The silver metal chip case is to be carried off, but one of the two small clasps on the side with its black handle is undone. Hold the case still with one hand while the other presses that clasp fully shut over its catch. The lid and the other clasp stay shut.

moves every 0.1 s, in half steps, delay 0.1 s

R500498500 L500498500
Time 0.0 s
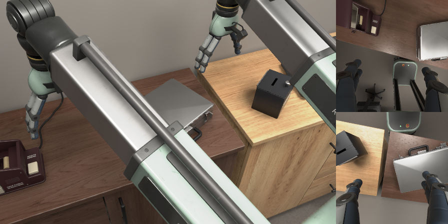C545 R536635440500600500417500444126t500425646i512574647m488574647e548581419 L440623368500600500583500556126t500575645i512426647m488426647e456571351

R496506497500500502500 L512506500503500496500
R491518496497498504500 L532518504508498489500
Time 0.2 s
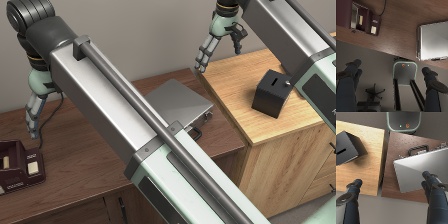C545 R535635440500600500417500444126t500425646i512574647m488574647e548581419 L440623368500600500583499556126t500575645i512426647m488426647e457571351

R485534493495496507500 L556532507516498481500
R480546490492492509500 L574544508522496472500
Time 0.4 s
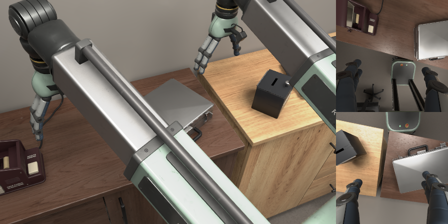C545 R534638439498600499418498443126t500425646i512574647m488574647e548583419 L444625368505600504582494557126t500575645i512426647m488426647e458573350

R476554487492492511500 L586554507525496466500
R474558487490492510500 L590558507527496465500
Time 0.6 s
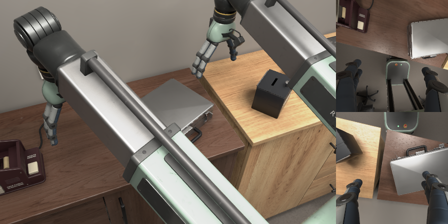C545 R531644438495600495420493441126t500425646i512574647m488574647e548587420 L453631369517598513580479556126t500575645i512426647m488426647e460578346

R474560489489492512500 L590560507527496465500
R476560489489492512500 L588560507527496465500
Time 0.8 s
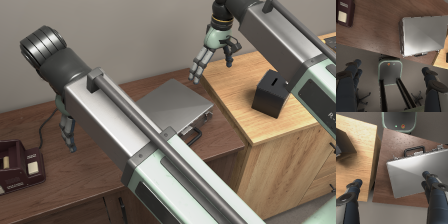C545 R529649437492599492421488439126t500425646i512574647m488574647e547592421 L461636370526594521576466555126t500575645i512426647m488426647e462584342

R478560489491492513500 L588562507528496463500
R480562488491492513500 L586564507528496463500
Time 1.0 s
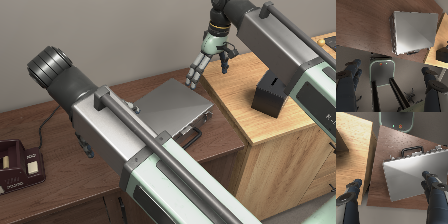C545 R528653436489599490423485438126t500425646i512574647m488574647e547597421 L467640371534590527573457553126t500575645i512426647m488426647e465591338

R482562490491492513500 L582568506527496465500
R482562490489492512500 L580570508527496465500
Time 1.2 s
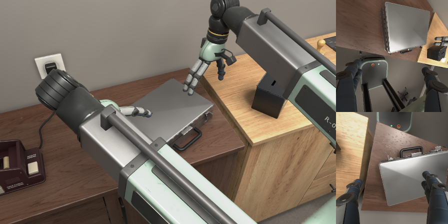C545 R525660435485598486426479436126t500425646i512574647m488574647e547601422 L476648372545582536565442549126t500575645i512426647m488426647e467599335

R483564491490492510500 L576574509527496465500
R487564491490492510500 L573576510527494465500
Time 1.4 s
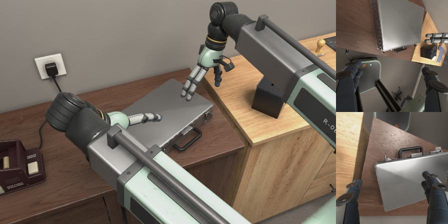C545 R524664434483597483427476436126t500425646i512574647m488574647e547606423 L481652373551576541560434546126t500575645i512426647m488426647e469608331

R491564492492492511500 L567578513527494467500
R493560493492492511500 L558578515525496468500
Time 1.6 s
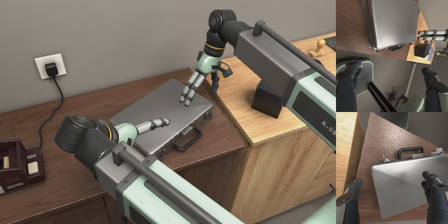C545 R523670433480596480430472435126t500425646i512574647m488574647e548612424 L488659374558566548552425541126t500575645i512426647m488426647e472618328

R495552493494494511500 L541570518522496472500
R497542493494494509500 L525560519517498477500
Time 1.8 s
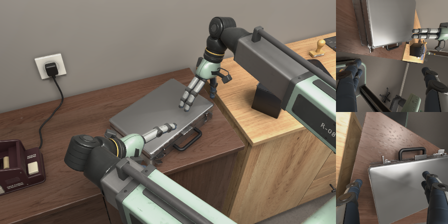C545 R523675433478595478432469434126t500425646i512574647m488574647e549616425 L492665375563557553544418536126t500575645i512426647m488426647e473627327

R501528496 L511542516511498484500
hold
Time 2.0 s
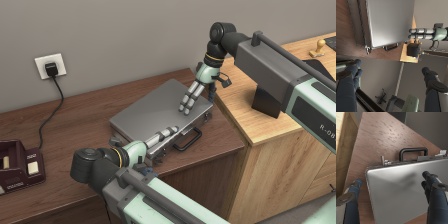C545 R522678432476594476434466433126t500425646i512574647m488574647e549619425 L493669377566551555539414533126t500575645i512426647m488426647e472633328

hold
R500500500 L500500500
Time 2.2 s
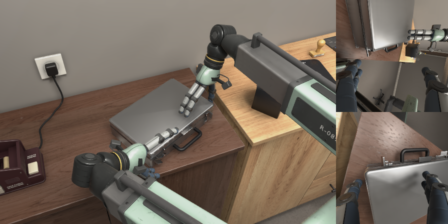C545 R522678432476594476434466433126t500425646i512574647m488574647e550620425 L493671378566550556538413533126t500575645i512426647m488426647e472635328

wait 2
R495504495 L501504506
R492510490 L504508513
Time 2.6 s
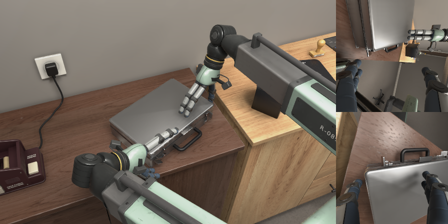C545 R522679432476594476434466433126t500425646i512574647m488574647e549620425 L493671378566550556538413533126t500575645i512426647m488426647e472635328

R488516487 L506514520
R488518487 L506516520
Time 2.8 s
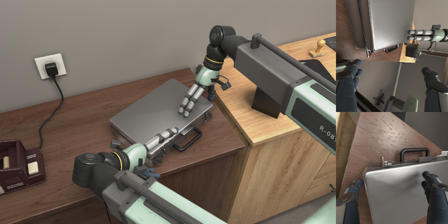C545 R521680431476594476434466433126t500425646i512574647m488574647e549621424 L494672379566550556538413533126t500575645i512426647m488426647e472636329

R490516490 L508514520
R493514493 L511510518
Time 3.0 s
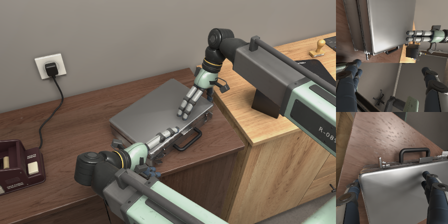C545 R520682430476594476434466433126t500425646i512574647m488574647e548623423 L494673381566550556538413533126t500575645i512426647m488426647e472637331

R495508495 L511504518
L511498516
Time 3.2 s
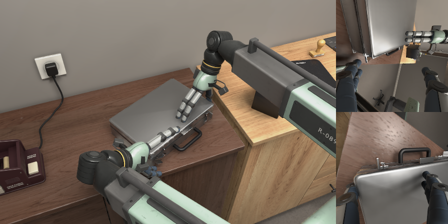C545 R520682430476594476434466433126t500424645i512574646m488574647e548623423 L496674383566550556538413533126t500575645i512426647m488426647e473638332

L509488514
L510480512
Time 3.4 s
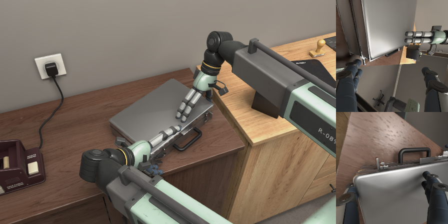C545 R520682430476594476434466433126t500424645i512574647m488574647e548623423 L496674384566550556538413533126t500575645i512426647m488426647e474637333

L509474508
Rt500502501 L507472507502500500500
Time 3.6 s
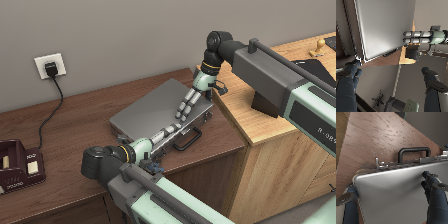C545 R520682430475594476434465433126t500424645i512574647m488574647e548623423 L497672385566550556538414533126t500575645i512424646m488426647e475636334

L507472507i500502501
L509474508
